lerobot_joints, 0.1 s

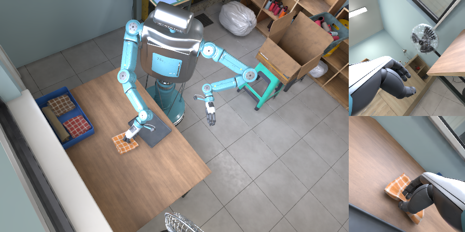R joints 66 -1 -65 51 7 -84 89, 648 -87 17, 6 -5 -100, 78 -63 8, 18, tips 15 29 124, 21 62 126, 4 62 126. L joints 46 80 -88 139 -35 -88 114, 426 379 114, 59 26 -77, -70 -31 -64, 28, tips 15 -25 125, 21 -68 125, 4 -68 125. Torso joints 257. Base. Camera 1244 135 1505, -50 0 -87, -23 97 13
{"right_j1.pos": 66.4, "right_j2.pos": -1.3, "right_j3.pos": -65.3, "right_j4.pos": 50.9, "right_j5.pos": 7.4, "right_j6.pos": -83.9, "right_j7.pos": 88.9, "right_grip.pos": 19, "right_thumb_x.pos": 15.3, "right_thumb_y.pos": 29.1, "right_thumb_z.pos": 124.2, "right_index_x.pos": 21.1, "right_index_y.pos": 62.0, "right_index_z.pos": 125.6, "right_middle_x.pos": 3.9, "right_middle_y.pos": 61.8, "right_middle_z.pos": 125.7, "left_j1.pos": 45.8, "left_j2.pos": 80.0, "left_j3.pos": -88.5, "left_j4.pos": 138.6, "left_j5.pos": -34.8, "left_j6.pos": -87.6, "left_j7.pos": 114.4, "left_grip.pos": 29, "left_thumb_x.pos": 14.6, "left_thumb_y.pos": -25.4, "left_thumb_z.pos": 124.5, "left_index_x.pos": 20.9, "left_index_y.pos": -68.2, "left_index_z.pos": 125.1, "left_middle_x.pos": 4.2, "left_middle_y.pos": -68.4, "left_middle_z.pos": 125.2, "t1.pos": 257.1, "forward.pos": 0.0, "left.pos": 0.0, "turn_left.pos": 0.0}

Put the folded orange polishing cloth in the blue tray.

{"right_j1.pos": 66.7, "right_j2.pos": -1.5, "right_j3.pos": -65.2, "right_j4.pos": 50.1, "right_j5.pos": 7.6, "right_j6.pos": -83.5, "right_j7.pos": 88.5, "right_grip.pos": 9, "right_thumb_x.pos": 15.3, "right_thumb_y.pos": 32.3, "right_thumb_z.pos": 124.2, "right_index_x.pos": 21.1, "right_index_y.pos": 55.9, "right_index_z.pos": 125.6, "right_middle_x.pos": 3.9, "right_middle_y.pos": 55.7, "right_middle_z.pos": 125.7, "left_j1.pos": 45.8, "left_j2.pos": 80.0, "left_j3.pos": -88.5, "left_j4.pos": 138.6, "left_j5.pos": -34.7, "left_j6.pos": -87.5, "left_j7.pos": 114.4, "left_grip.pos": 29, "left_thumb_x.pos": 14.8, "left_thumb_y.pos": -24.8, "left_thumb_z.pos": 124.5, "left_index_x.pos": 20.8, "left_index_y.pos": -68.3, "left_index_z.pos": 125.1, "left_middle_x.pos": 4.2, "left_middle_y.pos": -68.5, "left_middle_z.pos": 125.1, "t1.pos": 257.1, "forward.pos": 0.0, "left.pos": 0.0, "turn_left.pos": 0.0}
